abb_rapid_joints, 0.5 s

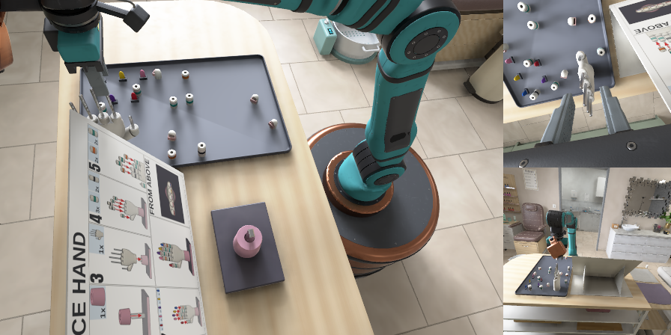R joints 4 17 65 0 98 -1, 811 -53 232, -1 0 -100, 6 100 0, 33. Camera 723 382 692, -23 -42 -88, -96 26 12
MoveAbsJ [4.1,16.6,65.2,0.3,98.3,-0.9], vmax, fine, tool0;
g_MoveTo 33.0;

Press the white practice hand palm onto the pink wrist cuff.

MoveAbsJ [4.7,19.1,62.4,0.0,98.3,-2.2], vmax, fine, tool0;
